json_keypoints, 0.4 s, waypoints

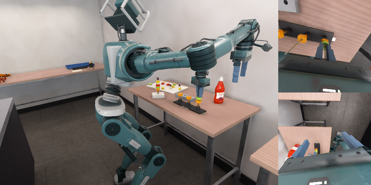R 467 -408 307, 0 0 -100, -87 -50 0, 110. L 477 -121 113, 0 -1 -100, 26 -96 1, 12. Base. Camera -161 -979 518, 24 91 -34, 96 -28 -6
{"right": {"points": [467.0, -408.7, 426.8, 523.4, -376.0, 306.9, 410.6, -440.7, 306.7]}, "left": {"points": [476.8, -120.2, 232.9, 480.8, -137.0, 113.0, 472.3, -105.9, 112.7]}, "base": [0.0, 0.0, 0.000]}

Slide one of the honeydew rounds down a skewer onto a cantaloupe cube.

{"right": {"points": [467.9, -408.9, 426.3, 524.2, -376.1, 306.4, 411.4, -440.8, 306.3]}, "left": {"points": [477.1, -119.9, 215.7, 481.2, -136.1, 95.7, 472.7, -105.0, 95.6]}, "base": [-0.1, 0.1, 0.000]}
